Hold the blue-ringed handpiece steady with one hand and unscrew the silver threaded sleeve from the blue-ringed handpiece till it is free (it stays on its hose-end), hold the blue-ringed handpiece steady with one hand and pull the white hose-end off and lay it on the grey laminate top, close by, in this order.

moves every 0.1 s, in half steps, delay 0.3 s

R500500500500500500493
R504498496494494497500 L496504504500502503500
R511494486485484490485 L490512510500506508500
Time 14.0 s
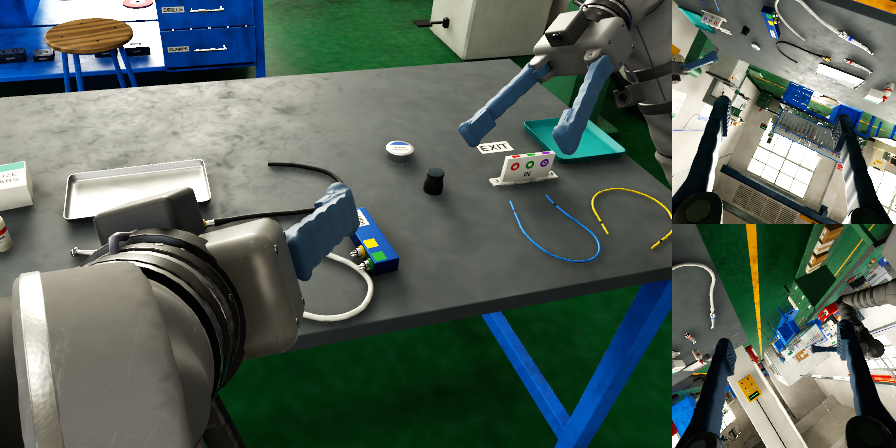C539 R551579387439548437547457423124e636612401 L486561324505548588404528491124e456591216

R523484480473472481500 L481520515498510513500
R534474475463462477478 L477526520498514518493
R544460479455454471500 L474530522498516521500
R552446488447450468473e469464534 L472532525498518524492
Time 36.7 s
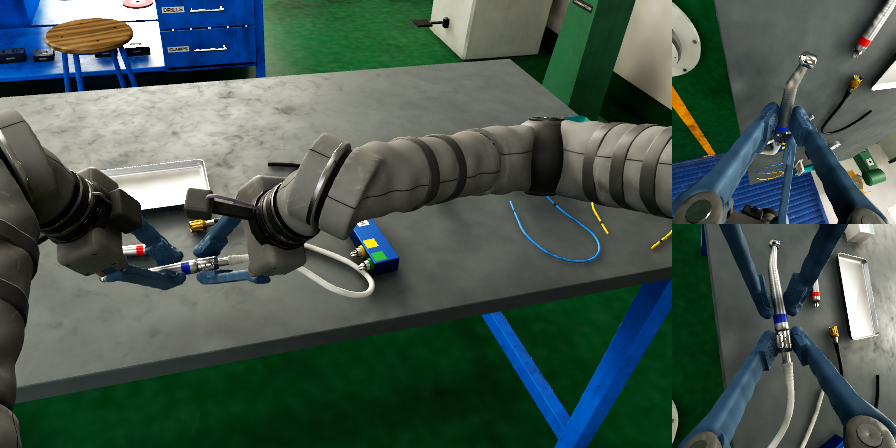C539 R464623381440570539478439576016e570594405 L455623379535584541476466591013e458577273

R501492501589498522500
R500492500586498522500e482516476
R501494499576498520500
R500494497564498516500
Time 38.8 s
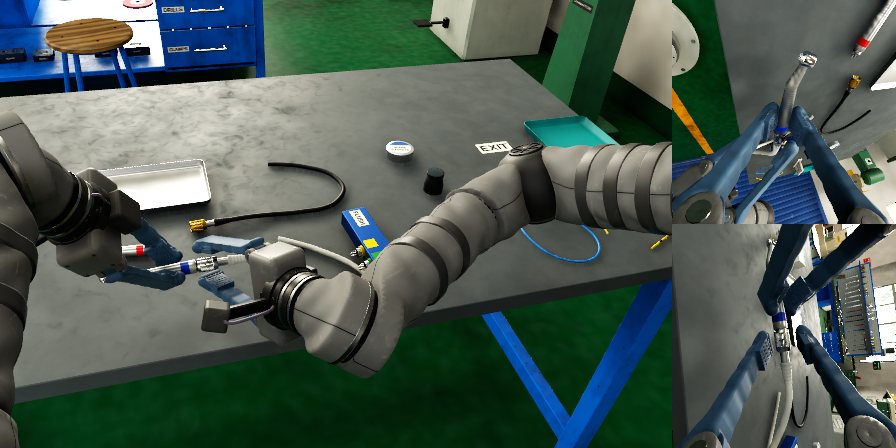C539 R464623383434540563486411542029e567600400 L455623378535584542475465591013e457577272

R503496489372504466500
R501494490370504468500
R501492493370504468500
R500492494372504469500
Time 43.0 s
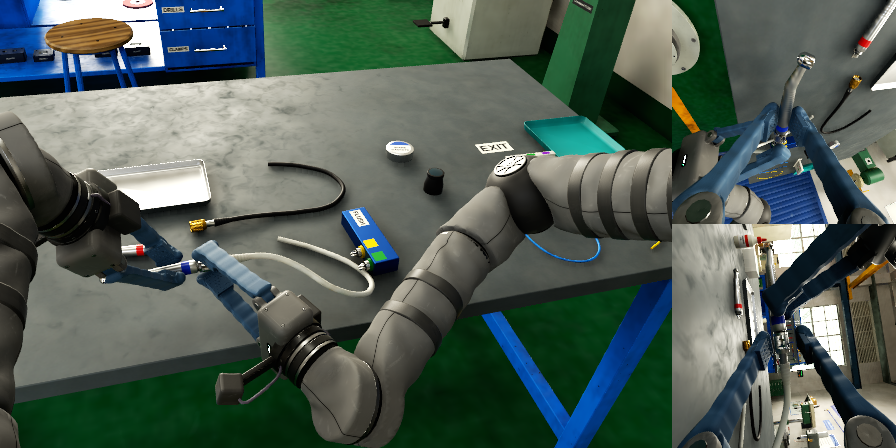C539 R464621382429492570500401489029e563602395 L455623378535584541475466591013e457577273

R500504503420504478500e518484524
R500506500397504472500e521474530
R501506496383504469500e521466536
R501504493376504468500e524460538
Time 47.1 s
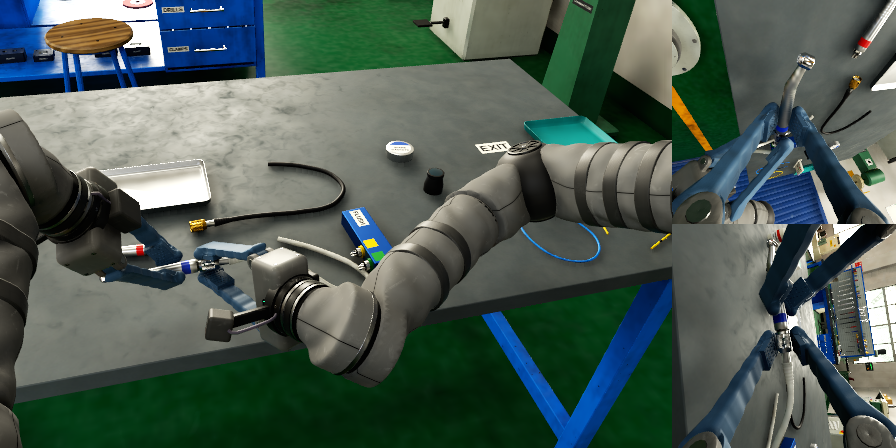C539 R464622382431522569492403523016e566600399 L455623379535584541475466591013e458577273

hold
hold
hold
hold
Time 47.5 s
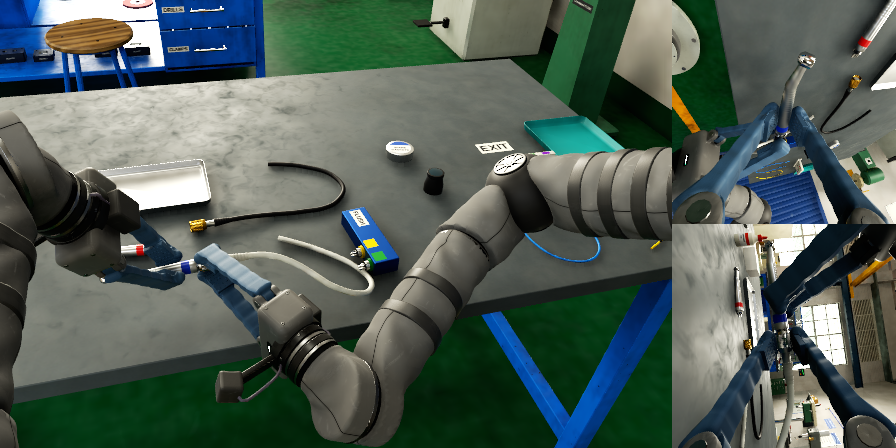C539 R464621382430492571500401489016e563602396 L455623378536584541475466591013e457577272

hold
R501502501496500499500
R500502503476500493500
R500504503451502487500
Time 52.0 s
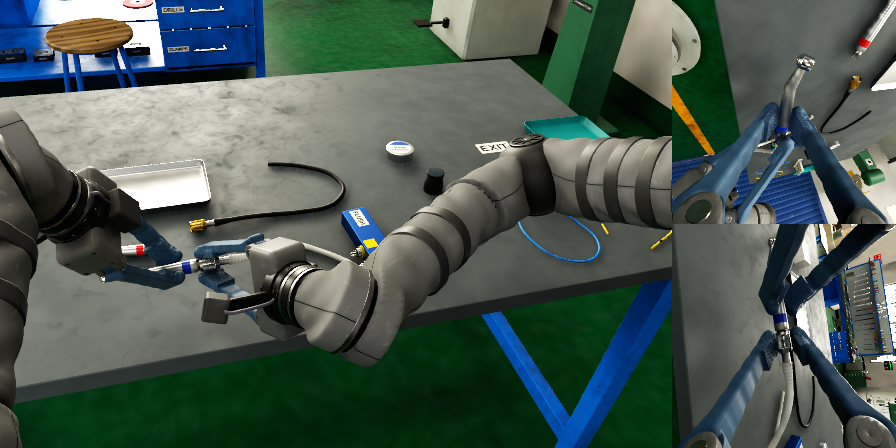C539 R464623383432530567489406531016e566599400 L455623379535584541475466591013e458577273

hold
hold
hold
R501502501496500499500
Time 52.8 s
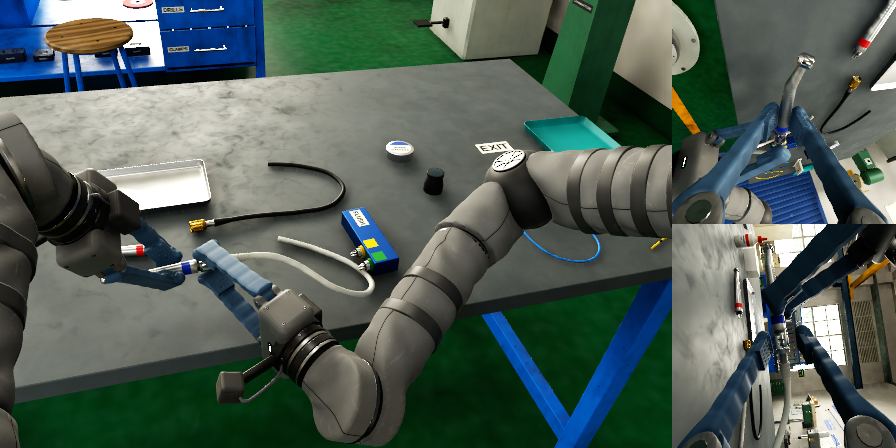C539 R464621382429493571499400490029e563601396 L455623378535584541475466591013e457577272

R500504497383504469500e524464538
R503504494376504468500e527456541
R503502492374504466500e528452543
R503500489372502466500
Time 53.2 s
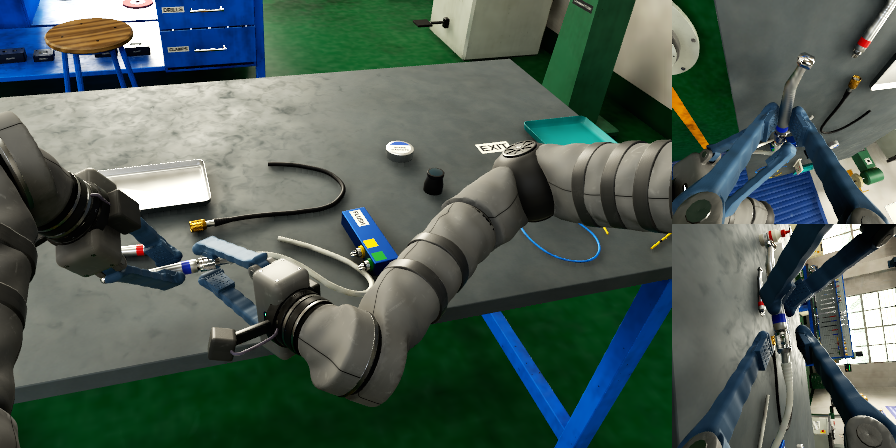C539 R464622383432527568490404527029e565599399 L455623378535584542475466591013e457577272

R503498489372504466500
R503496489370504468500
R501494490372504469500
R500494492372506469500
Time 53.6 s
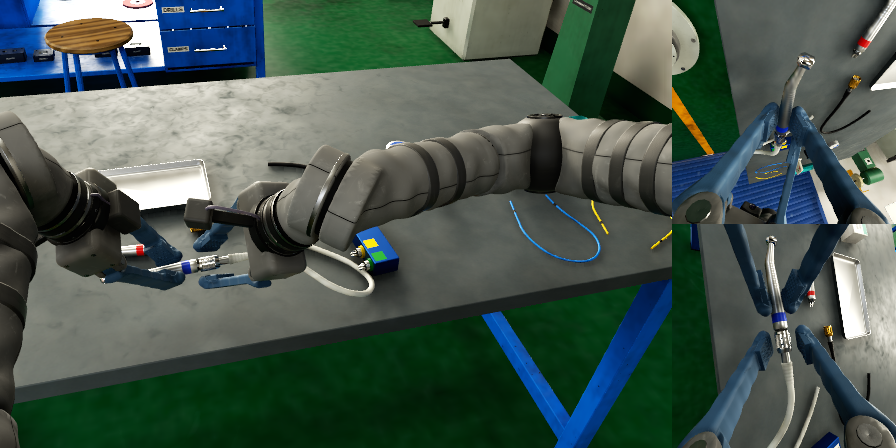C539 R465624382444576533477447582029e570592406 L455623379535584542475466591013e457577272

R500492494372506469500
R500492494373506471500
R500492494387504474500
R500492494407504479500
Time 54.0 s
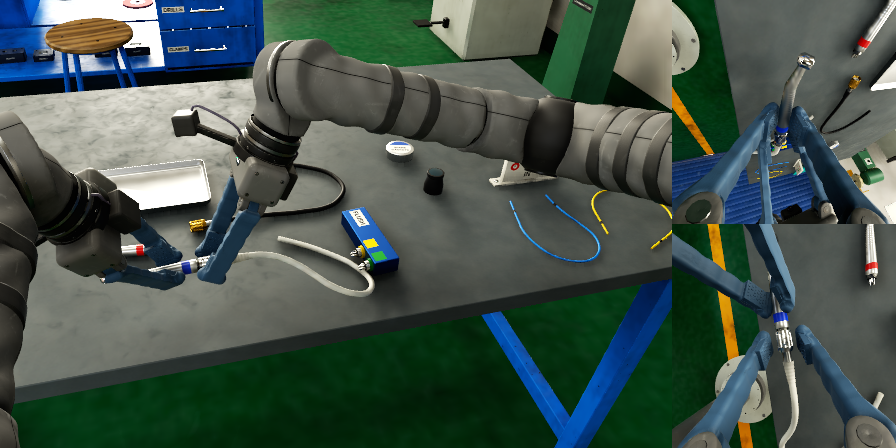C539 R465623381460588473476518595029e571588408 L455623379535584542475466591013e457577272

R499494496439504487500
R499498499468502493471
hold
R500500500
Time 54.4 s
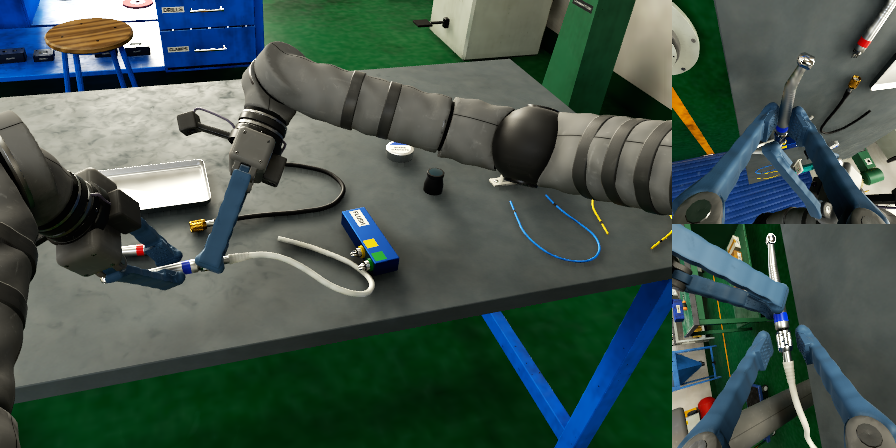C539 R465622380471559425486575564029e563590403 L455623379535584541475466591013e457577273

hold
hold
hold
hold
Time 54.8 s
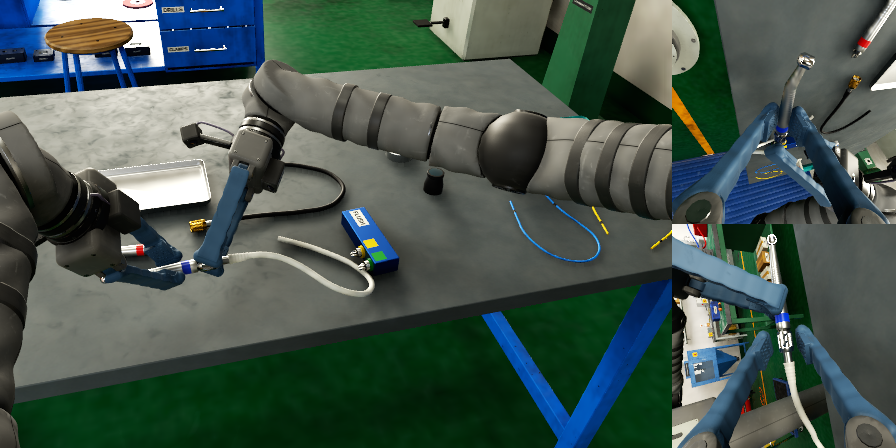C539 R465622380472548417489584553029e560590400 L455623379535584542475466591013e457577273

hold
R500500500524500507500
R501502501551498515500
R500502503583498522500e563500542
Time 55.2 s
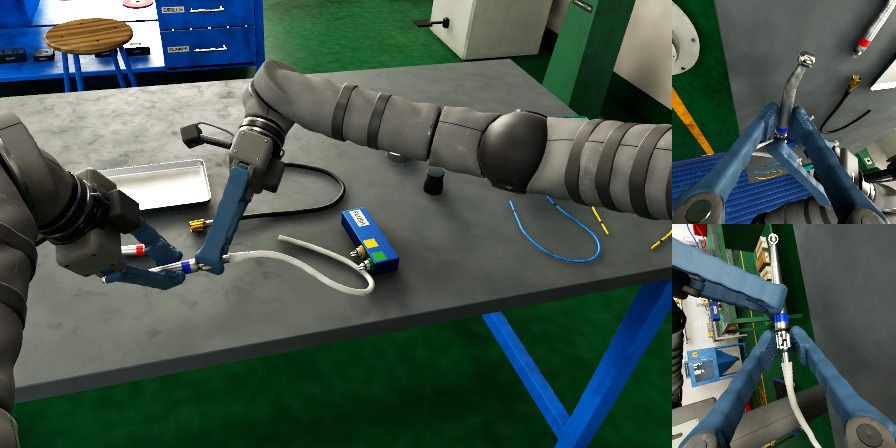C539 R465622380472548417489584553016e560590400 L455623379535584542475466591013e457577272

R501502504604496529500e562496540
R500502506617496533500
R500500506623494533500
R499498507623494533500
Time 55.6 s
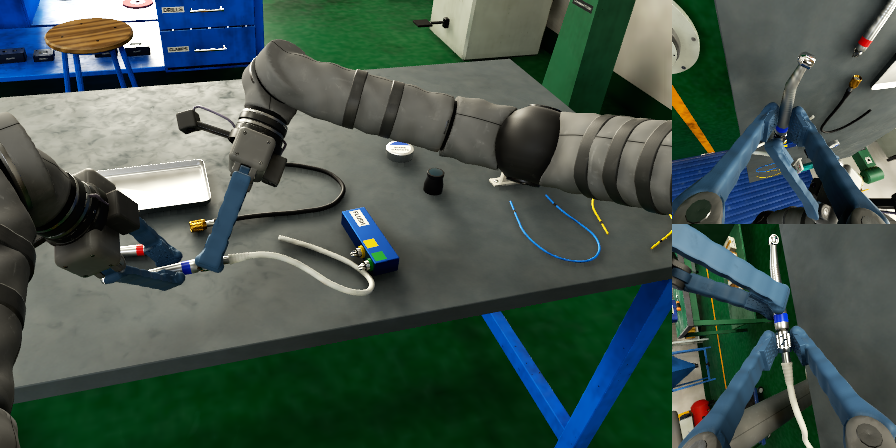C539 R465623380468570436483563576016e565590404 L455623378536584541475466591013e458577273

R499496507623494533500
R499494507623492533500e486516486
R497492506623492533500
R496490504623494533500
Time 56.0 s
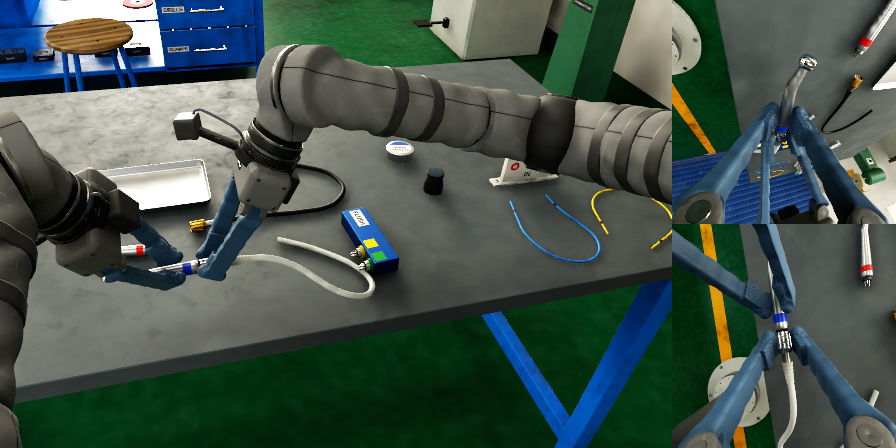C539 R465624381454589493475495597016e572588409 L455623378536584541475466591013e458577273

R497488503626494534500
R499488501626496534500e469548455
R500488500624496532500e469538457
R500488497610496529500
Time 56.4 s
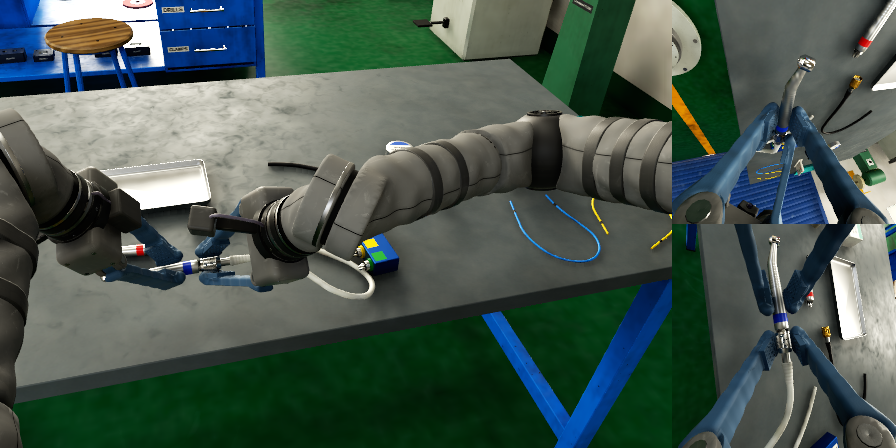C539 R465623382439564547480430568016e569592405 L455623379535584541475466591013e458577273

R500488494590496523500
R500490494559496515500
R500494494531498509513
R500496497511498503500
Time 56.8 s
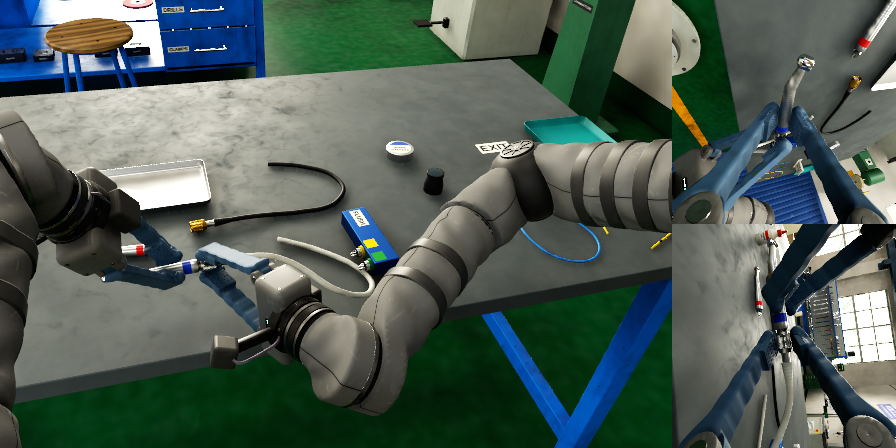C539 R465622383431510571495401509016e564599398 L455623379535584541475466591013e458577273

hold
hold
hold
hold
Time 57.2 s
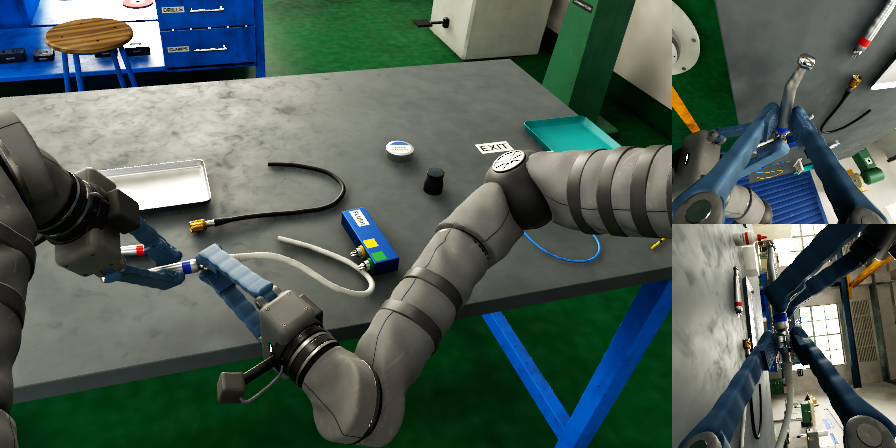C539 R465622382430492571500401489016e563601396 L455623378536584541475466591013e457577272

R500500500496500499500
R500502500476502493500
R500502503451502487500e511490514
R500506503420504478500e520480526
R500506500397504472500e522470534
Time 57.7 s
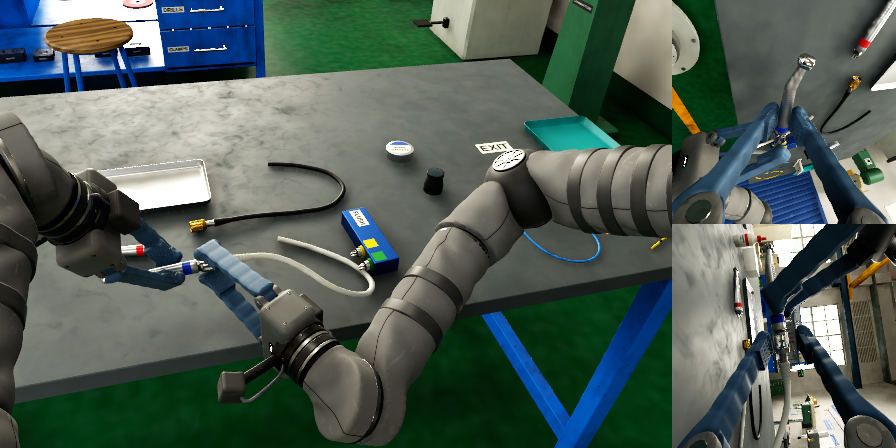C539 R465621382429493570500401490029e563600396 L455623378535584541475466591013e457577272

R501504496383504469500e525462540
R501504493376502468500e529454544
R503502492373502468500e532450544
R503500489373502468500
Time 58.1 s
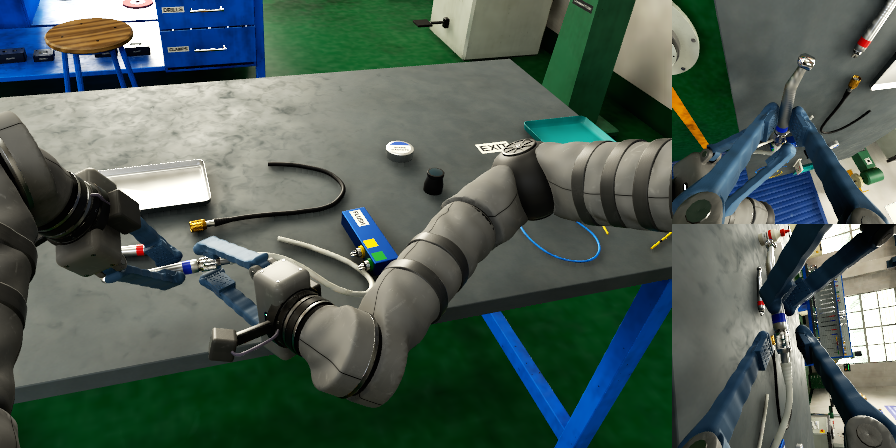C539 R464622383432526568490404527029e565598399 L455623379535584542475466591013e457577272

R503498489373504468500
R501496490370504468500
R501494490370504468500
R500492494369504469500
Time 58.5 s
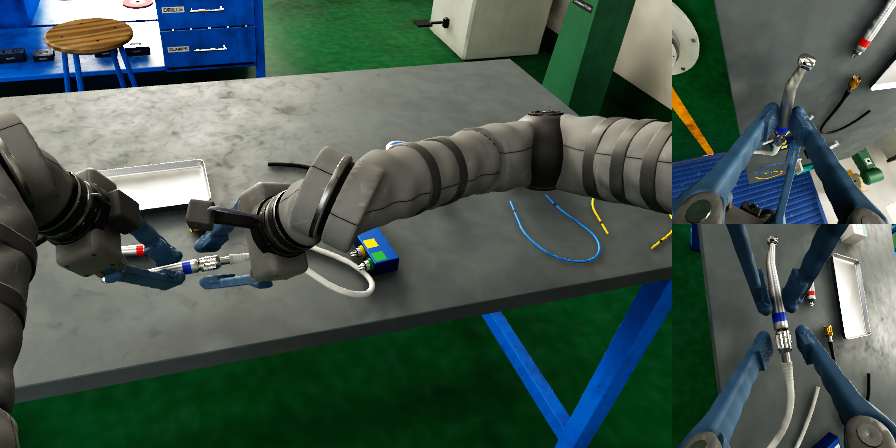C539 R465624382443575533477447581029e570591406 L455623379535584542475466591013e457577272

R499492493372506469500
R499492493373506471500
R500492494387504474500
R499492496407504479500
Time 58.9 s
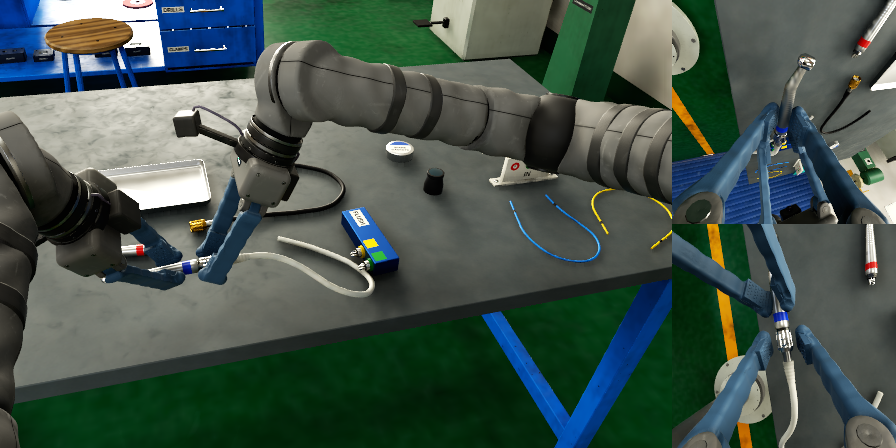C539 R465623381460588473476518595029e572588409 L455623379535584542475466591013e457577272

R500494497439502487500
R500496497469502494471
hold
hold
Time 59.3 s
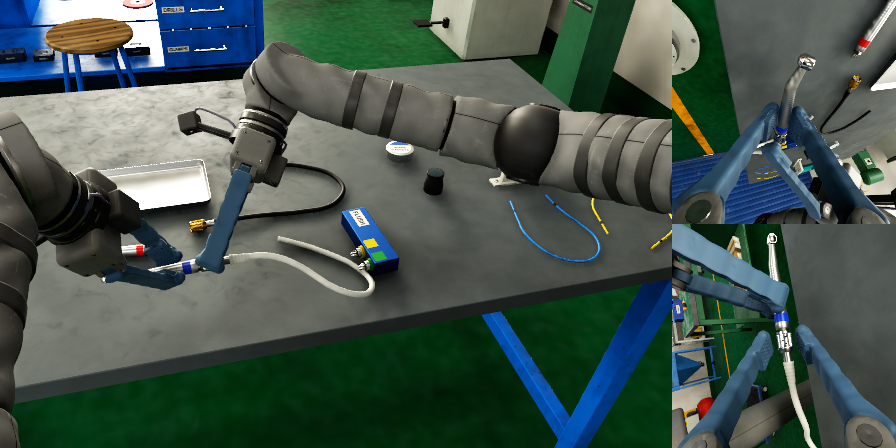C539 R465622380471559425486575564029e564589403 L455623379535584541475466591013e457577273

hold
hold
hold
hold
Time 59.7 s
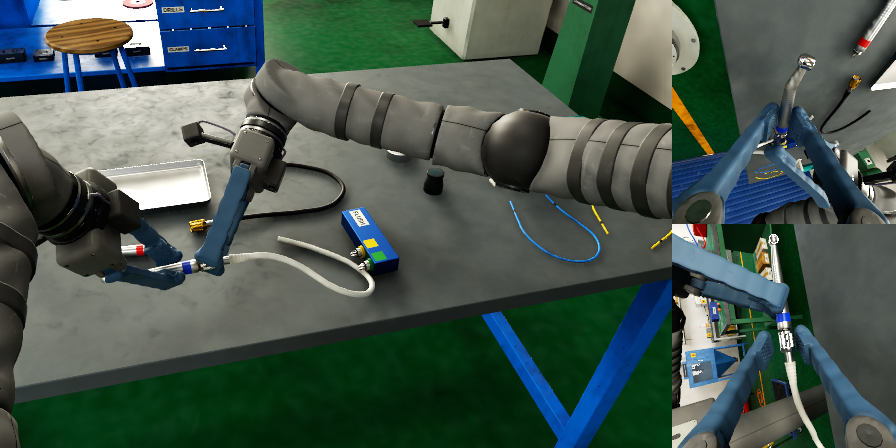C539 R465622380471549418488584554019e561590401 L455623379535584542475466591013e457577272

hold
R500502503523498506500
R500502503549498513500
R500502506582496520500e553494537
R500502506603496528500
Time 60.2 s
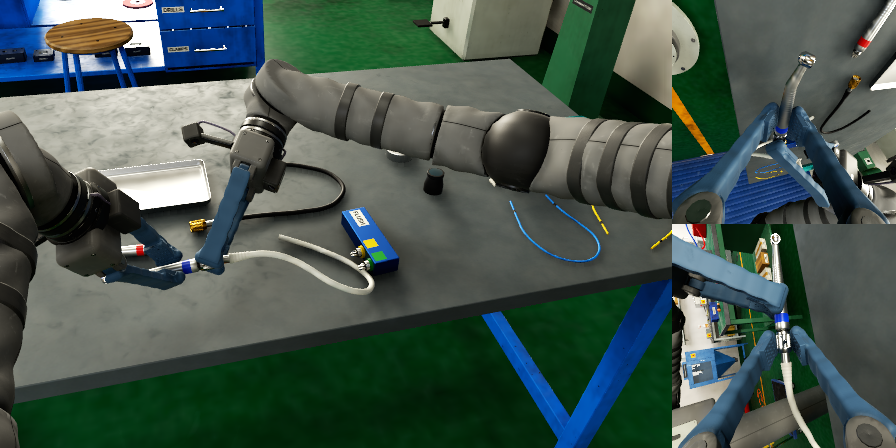C539 R465622380471549418489583554016e561590401 L455623379535584542475466590013e457577272

R499502507616496532500
R499500507621494535500
R499498507623494533500
R499496507623492533500e500502500
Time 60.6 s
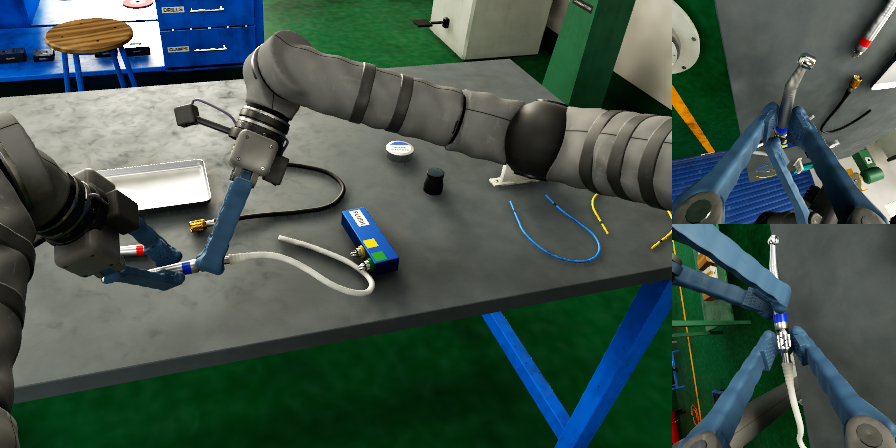C539 R465623380466578448480548585016e568589406 L455623378536584541475466591013e458577273

R497494506623492533500
R497494506624492535500
R497492506624494535500
R497490503624494535500
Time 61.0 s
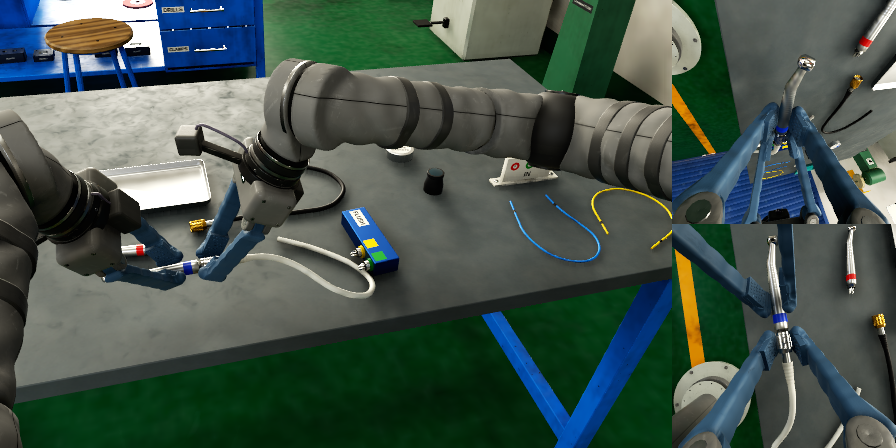C539 R465624381450587507475477594016e572587409 L455623378536584541475466591013e458577273

R497488503626496534500e469548455
R499488499624496532500e468540456
R500488497610496529500
R500490494590496523500
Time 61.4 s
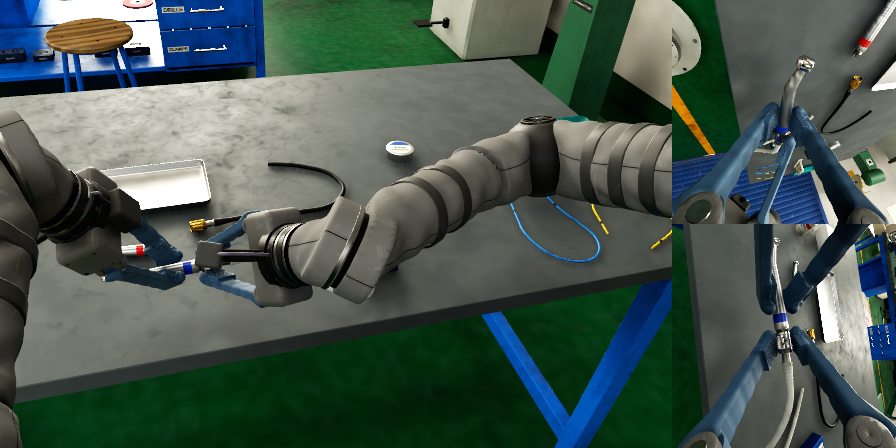C539 R465623382435551556483418555016e568593404 L455623379535584541475466591013e458577273

R500490494559496515500
R500494494531498506513
hold
hold
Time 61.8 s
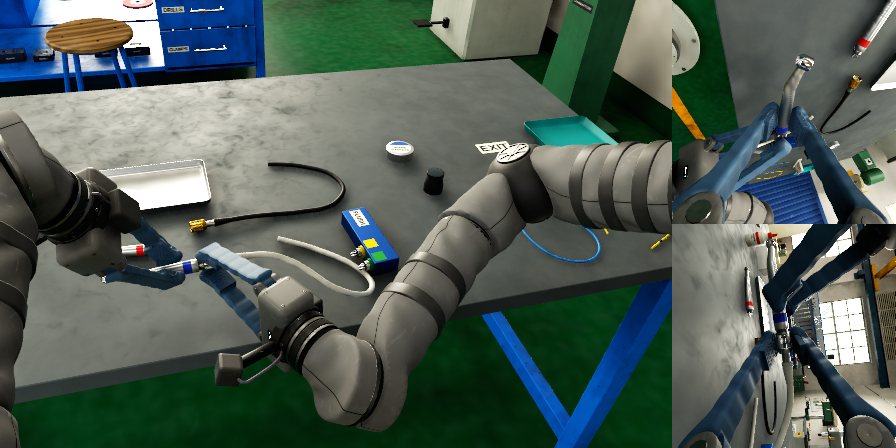C539 R465622383430500571498400498016e564599397 L455623378535584541475466591013e457577273

hold
hold
hold
R499500501494500500500
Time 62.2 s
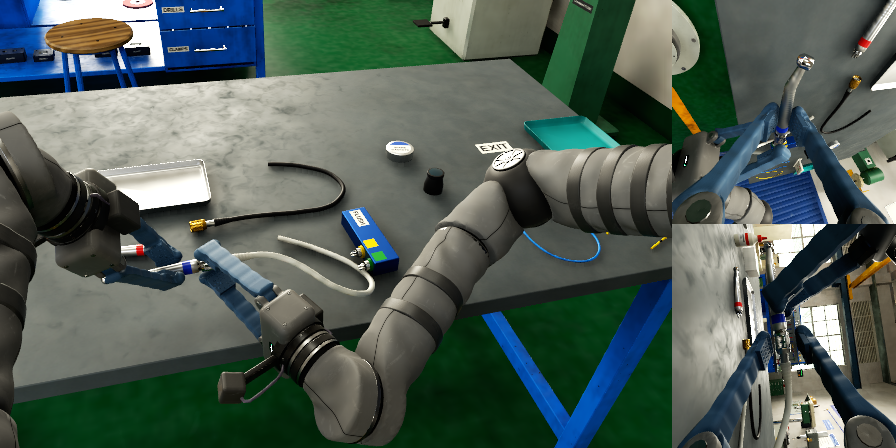C539 R465621382429493570499401489029e563600396 L455623378535584541475466591013e457577272

R500500503475500494500
R500502503451502487500e511486517
R500504503420504478500e518478527
R500506500397504472500e522470534
R501506496383504469500e528460540
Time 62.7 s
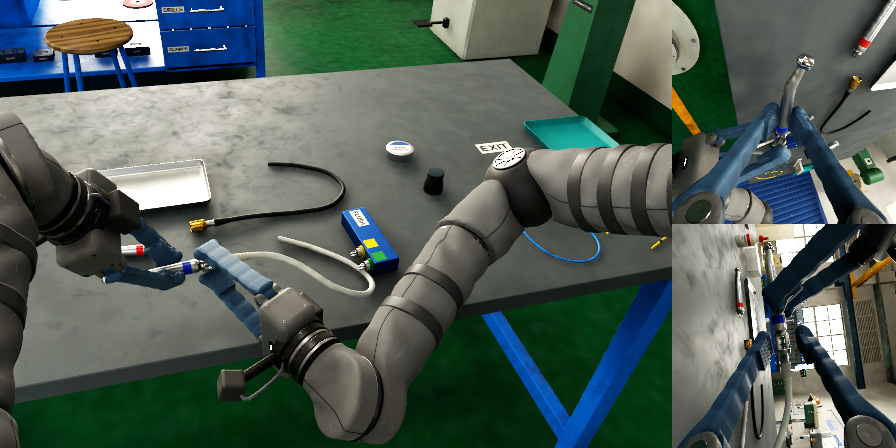C539 R465621382429496571499400493029e563600397 L455623379535584542475466591013e457577272

R504504493376502468500e531452545
R504502490374502466500e534448546
R503500489373502468500
R503498489372504466500
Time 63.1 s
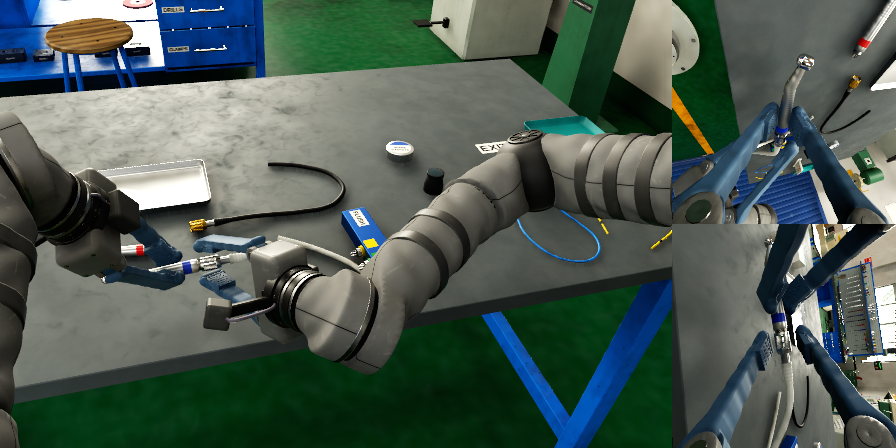C539 R464623383434541563486411543029e566596401 L455623379535584542475466591013e457577272

R501496490370504468500
R500492492370504468500
R500492492372504469500
R499492493372504469500
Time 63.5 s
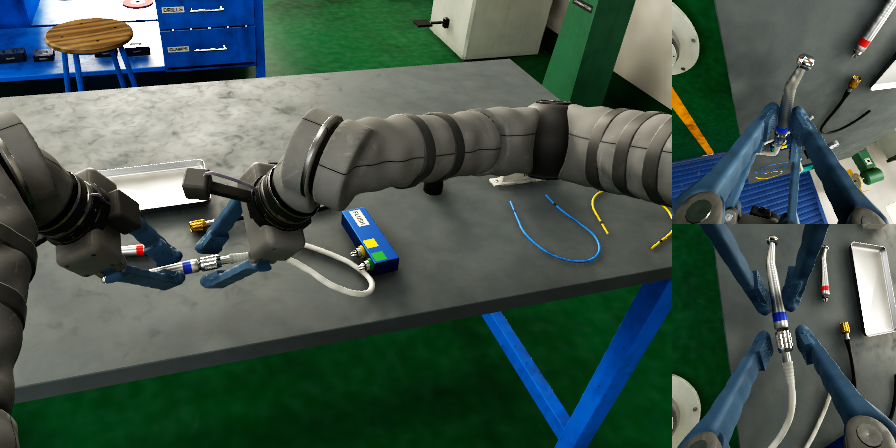C539 R465624382447583519475463590029e571588408 L455623379535584542475466591013e457577272

R500492494374506469500
R499492496387506474500
R499492496407504479500e438520451
R499494496439502487500e452516460
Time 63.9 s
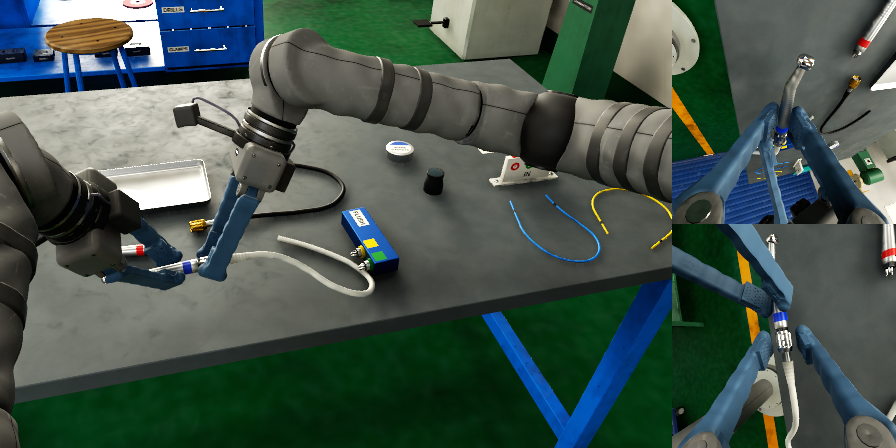C539 R465623381464583458477536591029e571587408 L455623379535584542475466591013e457577272

R500498497468502493471
hold
hold
R500500500500500500500
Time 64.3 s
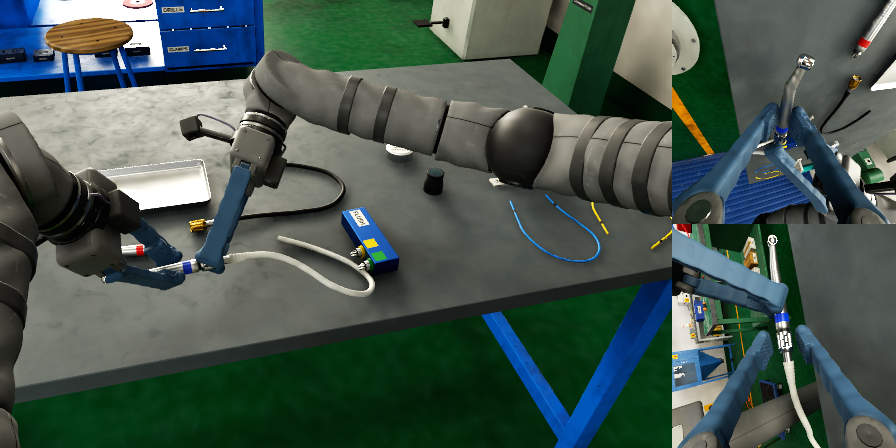C539 R465622380471553420487581558029e562590401 L455623379535584541475466591013e457577273

R500500500
hold
hold
hold
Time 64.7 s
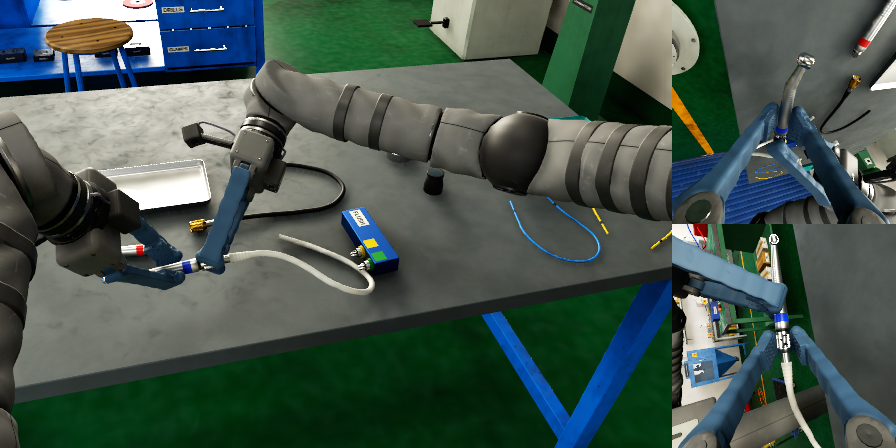C539 R465622380472548417489584553016e560590400 L455623379535584542475466591013e457577272

R501500501524500507500
R501502501549498513500
R503502503582498520500
R501502504603496528500
R500502506617496531500
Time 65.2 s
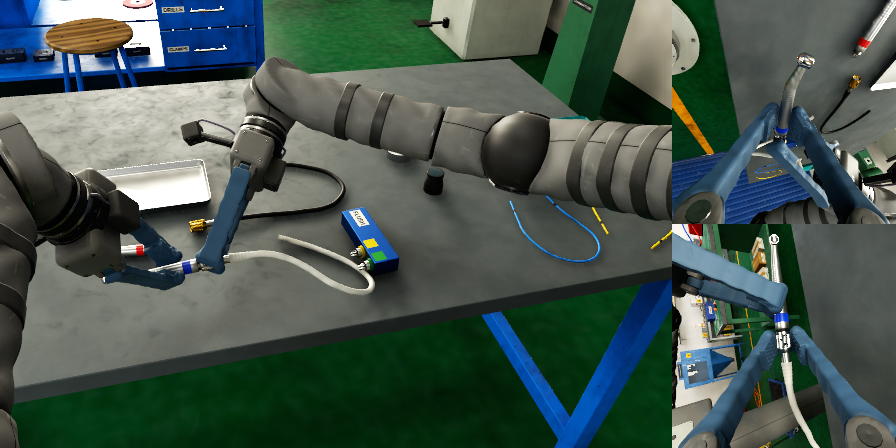C539 R465622380471553421487580558016e561590401 L455623379536584542475466591013e457577272

R500502506623494533500
R500500506624494535500e520496511
R499498507623492533500e501508499
R499494507623492533500
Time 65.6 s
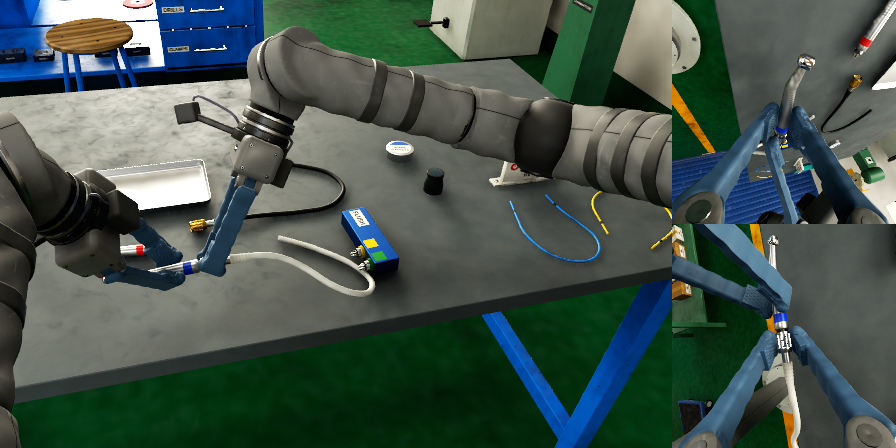C539 R465623380462584462478532592016e570589407 L455623378536584541475466591013e458577273

R497492506623494533500
R497492506624494535500
R499490504626494534500
R499488501626496534500e471548456
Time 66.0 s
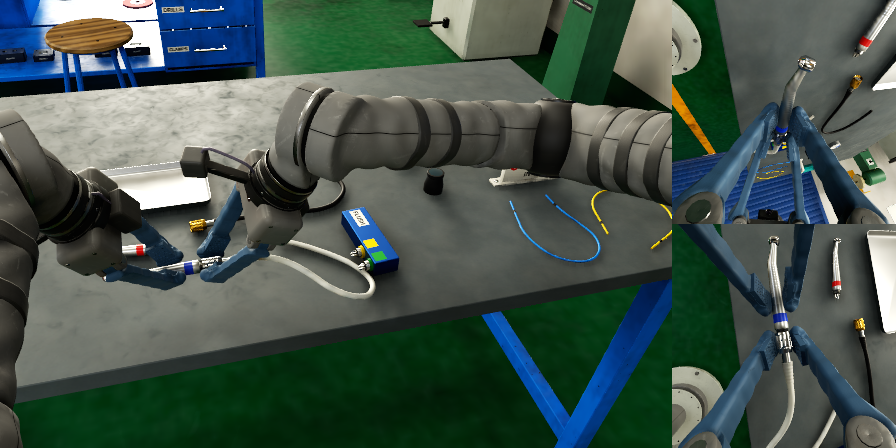C539 R465624382446581522475460588016e572589408 L455623379536584541475466591013e458577273

R500488500624496532500e469540457
R500488497610496529500e473528464
R501490496590496523500e478520472
R500490494559496515500
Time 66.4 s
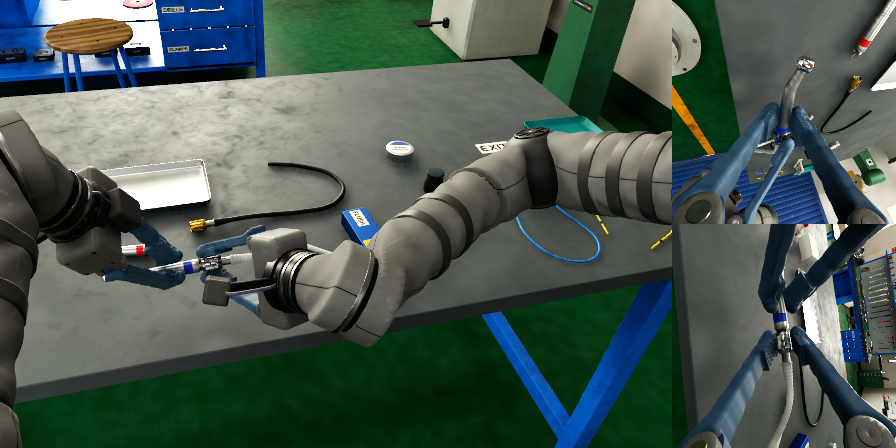C539 R465623383433537564487409539016e567596402 L455623379535584541475466591013e458576273

R500494494530498507513
hold
hold
R500496497500500500500
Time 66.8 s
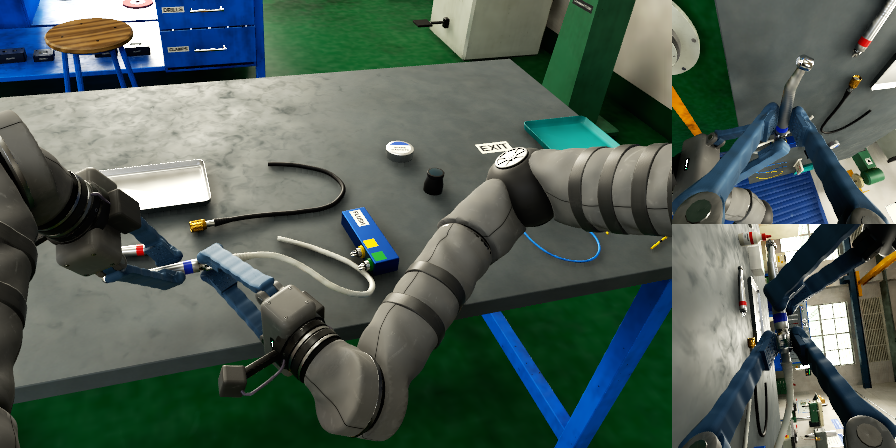C539 R465622382430495571499400492016e563600397 L455623378536584541475466591013e457577272

hold
hold
R500502503496500499500
R500502503476500493500
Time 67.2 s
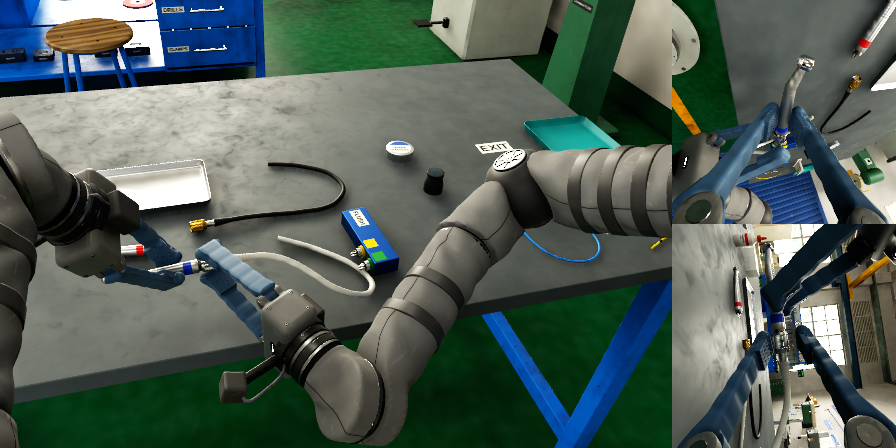C539 R465621382429493570500401489029e563601396 L455623378535584541475466591013e457577272

R500504503451502487500
R500504503420504478500e520484526
R500506500397504472500e524474533
R500506497383504469500e527460541
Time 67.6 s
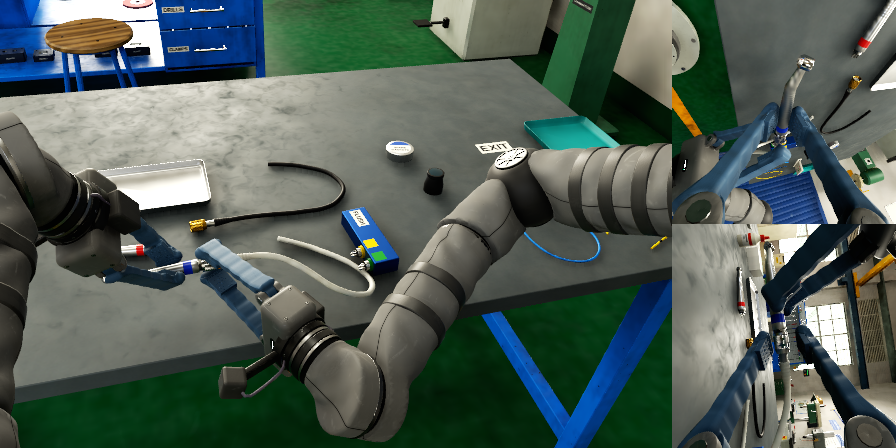C539 R465621382429499571498400496029e563600397 L455623379535584542475466591013e457577272

R501504493376502468500e529452544
R503502492373504468500e531450545
R504500487373502468500
R504498487373504468500
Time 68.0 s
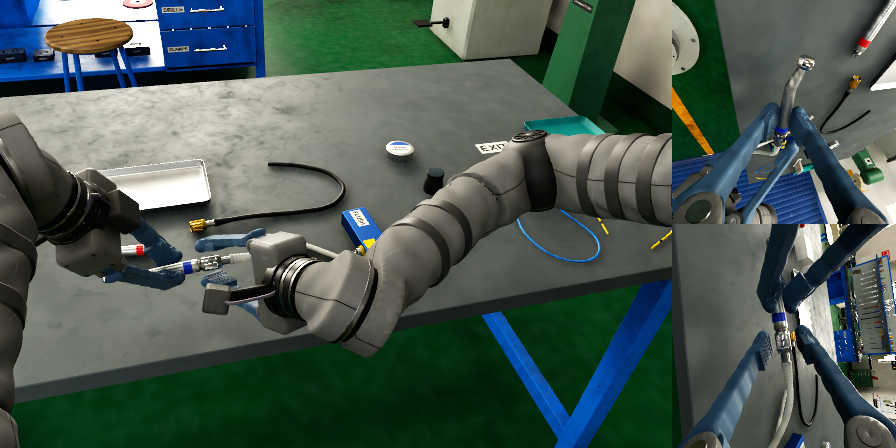C539 R465623383435547559484415550029e567597401 L455623379535584542475466591013e457577272

R503494489372504466500
R501494490370504468500
R500492492369504469500
R500492494370504471500
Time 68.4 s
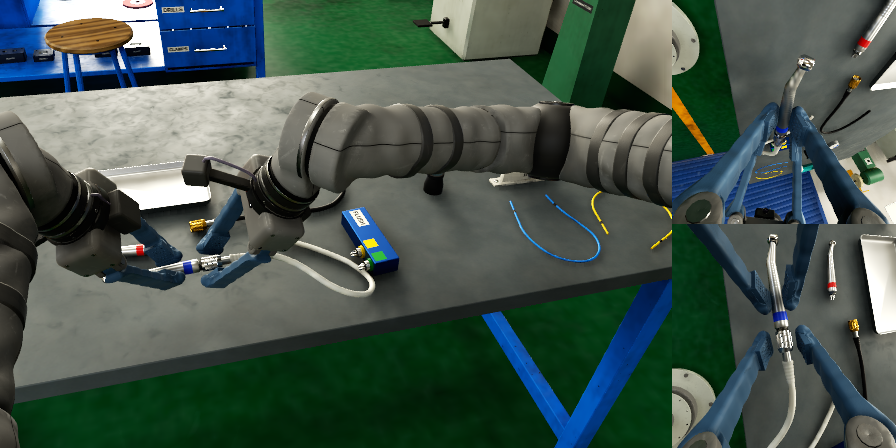C539 R466624382449585512475472593029e572590408 L455623379535584542475466591013e457577272

R500492494373504471500
R499492496387504474500
R499492496408504478500
R500494497439504487500
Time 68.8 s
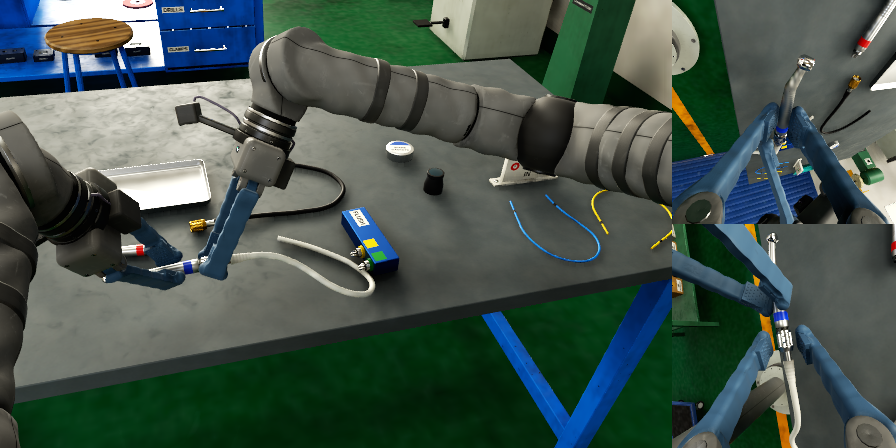C539 R466623380465580451479545587029e571588408 L455623379535584542475466591013e457577272

R500496497469502494471
R501500499
hold
hold
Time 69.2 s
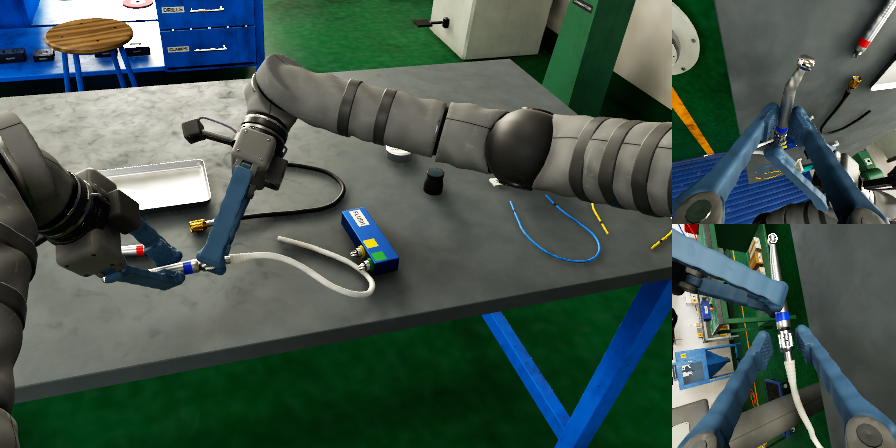C539 R466622380471551419488582555029e562590402 L455623379535584541475466591013e457577273

R500500500
hold
hold
hold
